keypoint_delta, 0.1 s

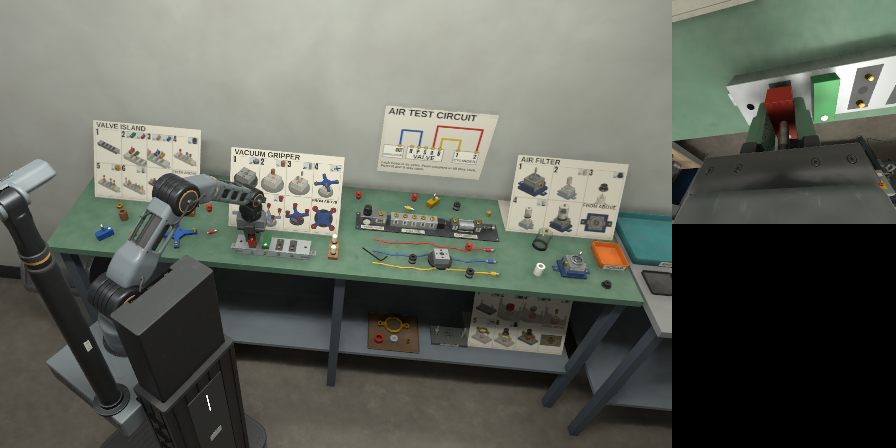R -229 1261 1268, 0 100 0, 100 0 -8, 26. Base. Camera 1323, 4 68 73, 100 -5 0

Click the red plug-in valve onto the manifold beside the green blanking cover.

R500505500510500499491500501 B500500500
